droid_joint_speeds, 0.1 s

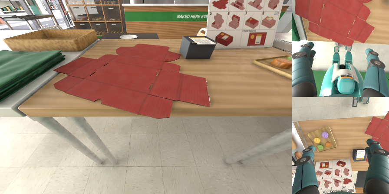R joints -15 147 15 75 -35 87 90, 428 -431 351, 0 0 -100, 0 100 0, 126, tips 0 -75 146, 12 74 147, -12 74 147. L joints 110 44 -62 91 -73 106 -16, 435 52 306, 0 0 -100, 0 -100 0, 126, tips 0 75 145, 12 -74 147, -12 -74 147. Torso joints 476. Base. Head 0 44. Camera 189 0 193, 72 0 -69, 0 -100 0

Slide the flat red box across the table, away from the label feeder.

[-0.04, 0.00, 0.01, -0.04, 0.01, 0.00, -0.02, 0.00, 0.000, 0.000, 0.000, 0.000, 0.000, 0.000, 0.000, 0.000, 0.000, 0.01, -0.02, -0.01, -0.03, -0.01, 0.00, -0.01, 0.00, 0.000, 0.000, 0.000, 0.000, 0.000, 0.000, 0.000, 0.000, 0.000, 0.000, -0.136, 0.102, 0.01, 0.00, 0.00]
